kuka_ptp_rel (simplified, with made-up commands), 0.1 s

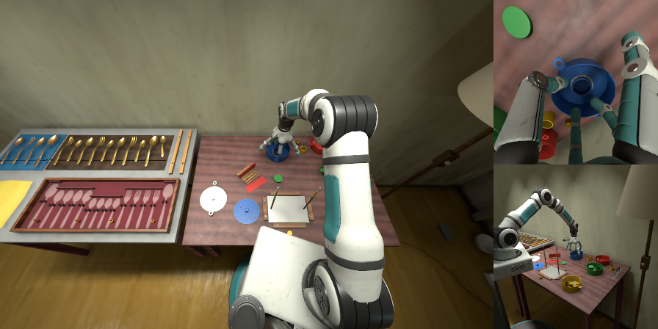R joints -23 50 83 0 46 14, 635 240 77, 1 0 -100, 99 15 1, 51, tips 0 -33 147, 99 -32 140, 20 27 147, -19 27 147, -99 -32 139. Torso joints 655. Base. Camera 10 211 847, 51 17 -84, 32 -95 0

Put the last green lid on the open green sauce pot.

PTP_REL {A1 -0.30, A2 -2.94, A3 4.94, A4 0.03, A5 -1.82, A6 -2.99}
GRIP(51.3)
SET_index({index_x 2.1, index_y -0.6, index_z -1.6})
SET_little({little_x -2.0, little_y -0.2, little_z -1.0})
